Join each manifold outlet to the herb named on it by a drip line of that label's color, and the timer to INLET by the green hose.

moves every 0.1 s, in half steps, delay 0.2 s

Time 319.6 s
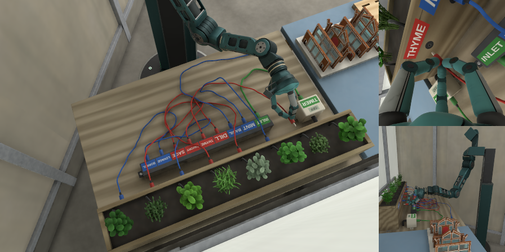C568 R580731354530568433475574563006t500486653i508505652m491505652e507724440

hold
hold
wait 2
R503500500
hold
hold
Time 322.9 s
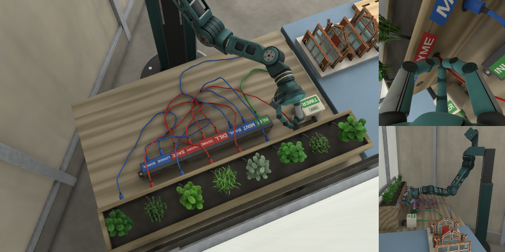C568 R583732344526571434474571566006t500486653i508505652m491505652e513717433

hold
R503500500t500497500i508505500m493504501
R505500494i509505500m491505501
R504494498i510506500m490506501
R498488506i506503501m495503501
R490474523496498495500i500500501m500500501
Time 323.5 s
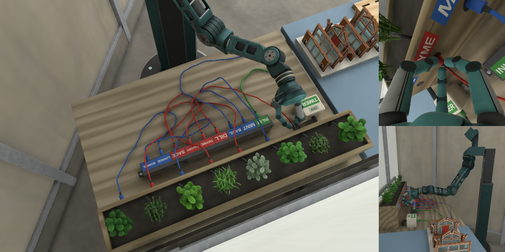C568 R584732344526571434474571566016t500483653i514508652m486508652e513716433

R480464540488494489500m502499500
R469464567477486477500
R460472588467478470500
R453490608465468470500
R451502614465458476500
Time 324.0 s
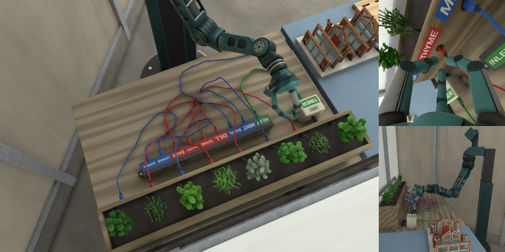C568 R580725354538560429479580556019t500483653i516509653m484509653e507724439

R453512610469454484500
R458512598474454491500
R464512586479458494500
R467510576484462495500
R469512577485460496500
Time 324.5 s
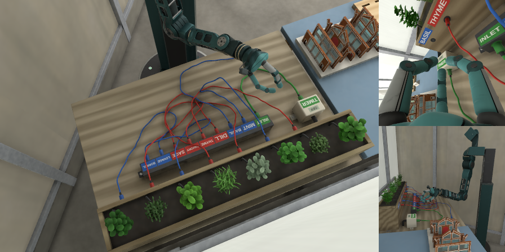C568 R569725381570533437478594525019t500483653i516509653m484509653e478739460

R465512582486456502500
R461516594487450507500
R459526600491446516500
R462540596495446526500
R465550589500448536500
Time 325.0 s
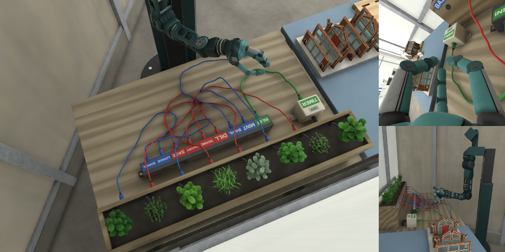C568 R561728403589528464471596504019t500483653i516509653m484509653e463740473

R468558581507452540500
R470560575510456543500
R474558571510462543500
R474552563511468538500
R480542553509476527500
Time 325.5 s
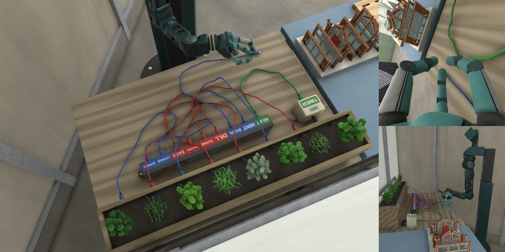C568 R552742426583556503444582488019t500483653i516509653m484509653e461740478

R484532541505484516500
R492518524
R497506510500498503500
R500500500502500501500
hold
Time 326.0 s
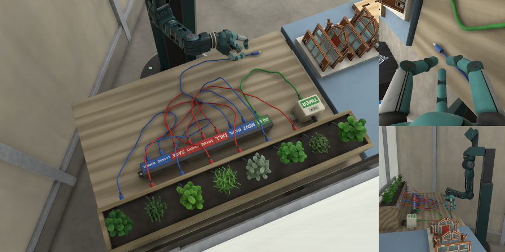C568 R547751437570569517433572483019t500483653i516509653m484509653e460740478

R501500498
R504502501t500503500i497498500m503498500
R519510505t500506497i492495496m508495496
R537518508t500502500i498499500m502499500
R546524510500498500500
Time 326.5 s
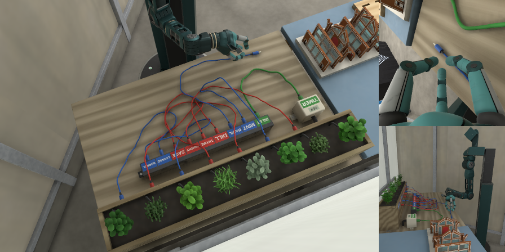C568 R548751437570570518432572483018t500483653i515509653m485509653e461740478

R546524510
R529516505
hold
R500500500
hold
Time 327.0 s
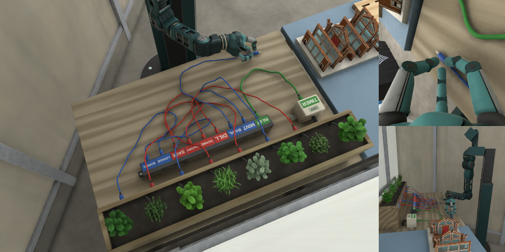C568 R557756439569570518433572483013t500485653i513507653m487507653e462740474

hold
hold
R507514500
R513526503
R510526503
R504518501
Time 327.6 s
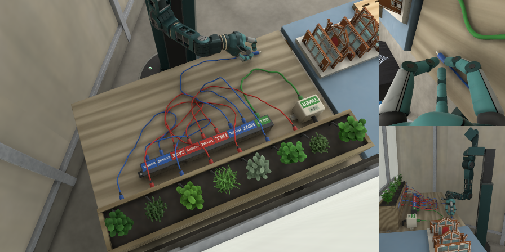C568 R558757439570570518433572483013t500485653i513507653m487507653e462740474

hold
hold
R500504500499500502500i497498500m504498500
Ri483490491m518490491
hold
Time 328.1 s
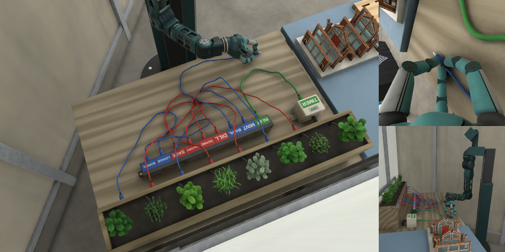C568 R559760440570569518433572483012t500485653i512507652m487507652e462740474

Ri487493493m513493493
Ri488494493m512494493
Ri488494493m512494493
Rm512494493
hold
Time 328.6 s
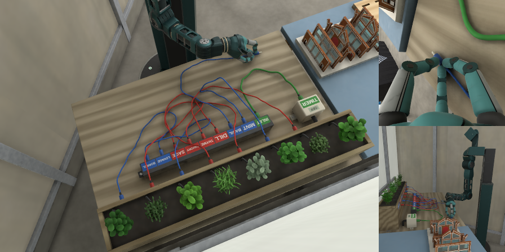C568 R559761440569570518432572482007t500485653i509505652m491505652e462740474

hold
R498486499
R496468499
R490446497
R485438496
R490456497
R496482499
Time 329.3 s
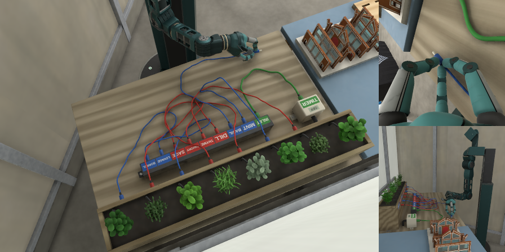C568 R558755439569570518432572482007t500485653i509505652m491505652e462740474

hold
hold
R517472491495506486500
R536442480492512471500
R547422471490518460500
